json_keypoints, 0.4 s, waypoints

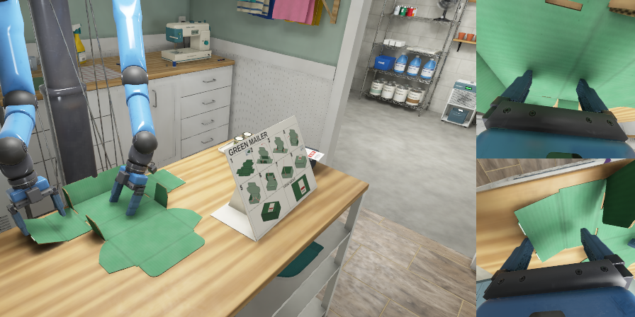R 469 -343 46, 23 10 -97, -3 99 10, 94. L 518 -123 20, 1 -46 -89, 100 2 0, 88. Base. Camera 1361 -560 711, -56 67 -48, 74 67 8
{"right": {"points": [441.2, -355.4, 162.2, 470.9, -400.0, 40.6, 467.7, -286.6, 51.6]}, "left": {"points": [517.2, -67.5, 126.2, 572.1, -121.6, 19.6, 464.4, -123.5, 19.5]}, "base": [0.0, 0.0, 0.000]}

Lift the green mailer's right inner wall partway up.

{"right": {"points": [446.1, -347.6, 183.3, 471.8, -356.3, 60.7, 470.0, -284.3, 77.5]}, "left": {"points": [514.7, -67.8, 108.3, 569.3, -121.6, 1.4, 461.3, -123.0, 1.4]}, "base": [0.0, 0.1, 0.000]}
